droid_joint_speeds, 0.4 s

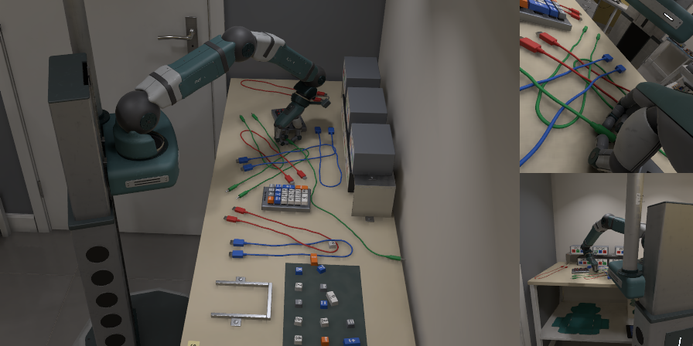R joints -24 67 63 88 -165, 528 187 -5, 3 -15 -99, -97 -22 0, 4, tips 18 30 106, 19 54 108, 6 43 74. Torso joints 665. Base. Camera 18 -1475 1184, 19 78 -60, 97 -24 0

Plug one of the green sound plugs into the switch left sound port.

[0.00, -0.15, 0.11, -0.02, 0.10, 1.00, 0.002, 0.017, -0.006, 0.003, -0.016, -0.008, 0.001, 0.000, -0.013, 0.000, 0.000, 0.000, 0.000]
